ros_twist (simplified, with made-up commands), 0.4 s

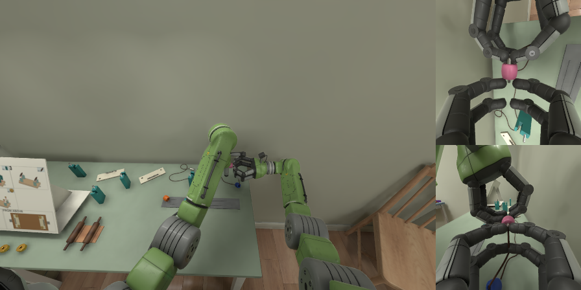R 610 -49 102, -1 100 -4, 100 1 0, 1, tips 18 -8 131, 18 9 131, -18 5 130, -18 -5 130. L 613 -2 113, 37 -1 -93, -93 0 -37, 8, tips 18 13 129, 18 -10 129, -18 -10 129, -18 10 129. Base. Camera 119 1 665, 76 2 -66, 3 -100 0

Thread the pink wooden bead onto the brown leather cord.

right_twist: {linear: {x: 0.000, y: 0.000, z: 0.000}, angular: {x: 0.00, y: 0.00, z: 0.00}}
right_gripper: {position: 0.000}
right_thumb: {thumb_x: 0.000, thumb_y: 0.000, thumb_z: 0.000}
right_index: {index_x: 0.000, index_y: 0.000, index_z: 0.000}
right_middle: {middle_x: 0.000, middle_y: 0.000, middle_z: 0.000}
right_ring: {ring_x: 0.000, ring_y: 0.000, ring_z: 0.000}
left_twist: {linear: {x: 0.000, y: -0.002, z: 0.001}, angular: {x: 0.01, y: 0.00, z: 0.00}}
left_gripper: {position: 0.009}
left_thumb: {thumb_x: 0.000, thumb_y: -0.004, thumb_z: 0.001}
left_index: {index_x: 0.000, index_y: 0.001, index_z: 0.004}
left_middle: {middle_x: 0.000, middle_y: 0.001, middle_z: 0.004}
left_ring: {ring_x: 0.000, ring_y: -0.001, ring_z: 0.004}
cmd_vel: {linear: {x: 0.000, y: 0.000}, angular: {z: 0.000}}
